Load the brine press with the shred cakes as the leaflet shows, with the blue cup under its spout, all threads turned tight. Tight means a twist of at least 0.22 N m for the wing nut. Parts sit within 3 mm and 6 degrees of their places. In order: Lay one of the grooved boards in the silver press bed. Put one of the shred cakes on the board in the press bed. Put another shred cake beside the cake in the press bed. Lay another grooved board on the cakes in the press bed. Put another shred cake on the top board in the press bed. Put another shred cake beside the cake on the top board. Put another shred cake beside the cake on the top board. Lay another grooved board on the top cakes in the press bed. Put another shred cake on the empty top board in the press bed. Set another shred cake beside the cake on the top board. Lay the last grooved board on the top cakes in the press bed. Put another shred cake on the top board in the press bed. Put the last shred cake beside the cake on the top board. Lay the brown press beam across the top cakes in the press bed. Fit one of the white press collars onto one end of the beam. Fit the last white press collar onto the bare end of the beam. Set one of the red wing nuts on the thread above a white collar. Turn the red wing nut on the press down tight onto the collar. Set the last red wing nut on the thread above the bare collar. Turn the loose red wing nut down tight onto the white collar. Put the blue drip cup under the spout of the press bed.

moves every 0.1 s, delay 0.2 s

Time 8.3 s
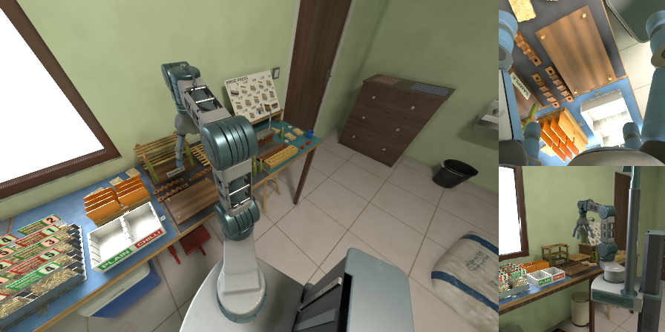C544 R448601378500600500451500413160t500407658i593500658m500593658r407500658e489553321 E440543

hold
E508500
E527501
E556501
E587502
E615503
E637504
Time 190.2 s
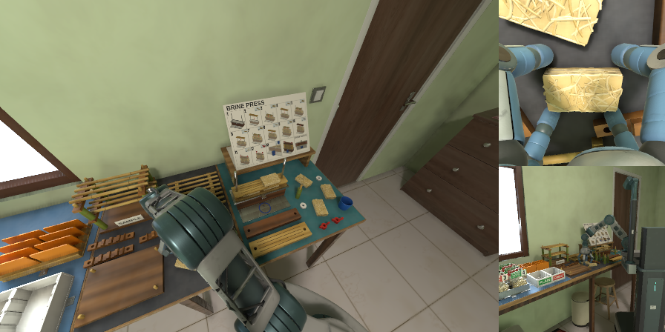C546 R432674316500600499418500557087t500447658i553500658m500553658r447500658e478567279 E525545

Rt500507499i489500498m500489498r512500498
Rt500510498i483500496m500483496r519500496
Rt500512498m500483496r518500496
Rt500510498i486500497m500485497r515500497
R501495500t500509498i487500497m500487497r513500497
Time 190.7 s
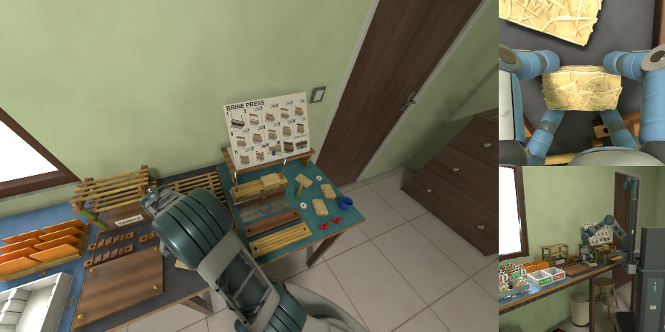C546 R432674315500600499418500557060t500460656i539500656m500539656r462500656e478567279 E525545

R501487500t500507499i490500498m500490498r510500498
R503475497t500505499i494500499m500494499r506500499
R507462492t500503500i497500500m500497500r503500500
R511454487t500502500i498500500m500498500r502500500
R514450485t500501500i498500500m500499500r502500500
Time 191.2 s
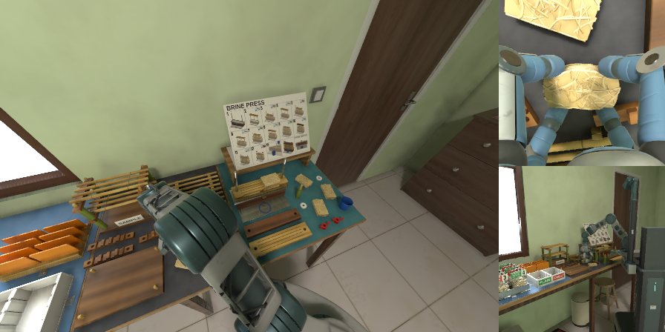C546 R433664314500600499418500557056t500462656i538500657m500537656r463500656e482563276 E525545

R514449484t500501500i498500500r502500500e524484474
R514450484i498500500m500498500
R512458486t500501500r502500499
R509470491i498500499m500498500
R505483495
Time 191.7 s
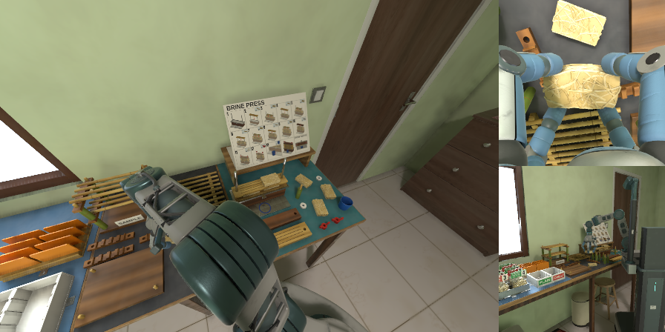C546 R440639306499600500418499557063t500459657i541500658m500541658r459500658e495555264 E525545

hold
Rr503500500
R500500500
Rm500497499
Ri497500500
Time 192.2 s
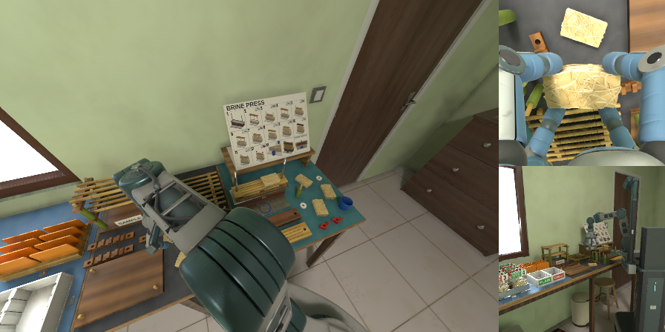C546 R441635305500600499418500557064t500459657i542500658m500542658r458500658e497554262 E525545

hold
hold
Ri497500499
hold
hold
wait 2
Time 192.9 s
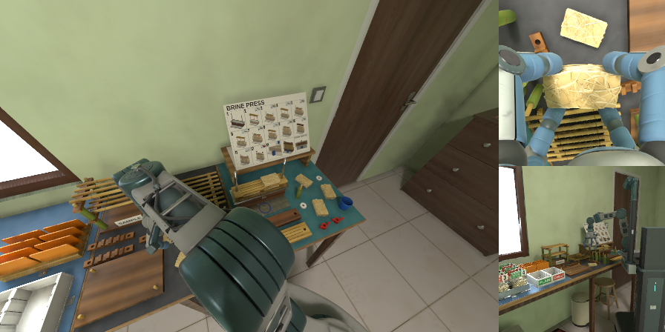C546 R441634305500600499418500557064t500459657i542500658m500542658r458500658e497554262 E525545

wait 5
R501499501500502500500
R504499504500506500500
R508499507500511500500
R511498510500516500500e509498507
R515497513500521500500e513498511
R519497516500526500500e515498512
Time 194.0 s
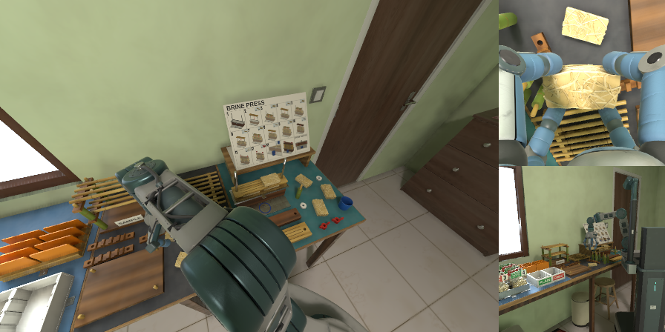C546 R444634307500600499425500566064t500459657i542500658m500542658r458500658e499554263 E525545

R522497517500531500500e517498512
R526497518500535500500e519498512
R530497520499538500500e523498513
R534497520499540500500e526498513
R537497520500543499500e528498511
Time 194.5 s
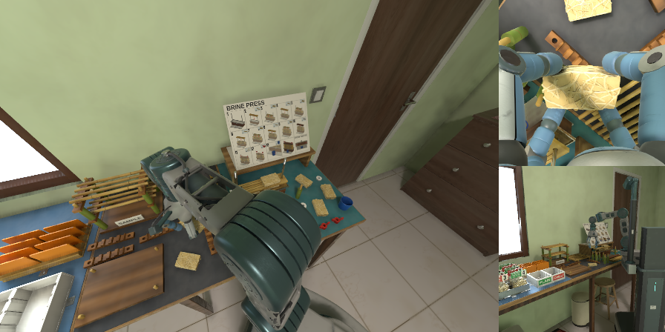C546 R457633317500600499479500598064t500459657i542500658m500542658r458500658e509553270 E525545

R539497518500545499500e531498510
R541497516500546500500e533499508
R543497515500547500500e534499506
R544498512500546500500e534500504
R543499509499545500500e534500502
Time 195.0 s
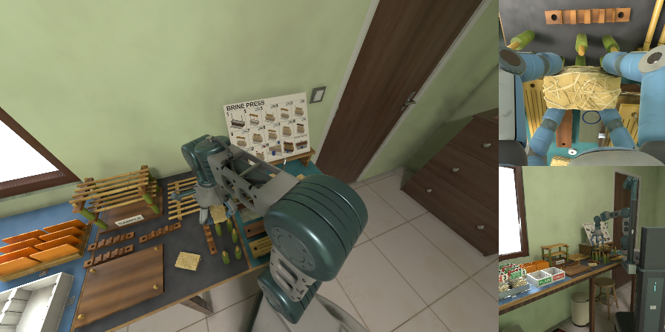C546 R475631326500600500551500586064t500459657i542500658m500542658r458500658e526552274 E525545

R543499507499544500500t500502500e533500501
R541499505500542499500e532500499
R538500503500539499500e530501497
R534500500500535500500e527502495
R531500499500531500500e524501494
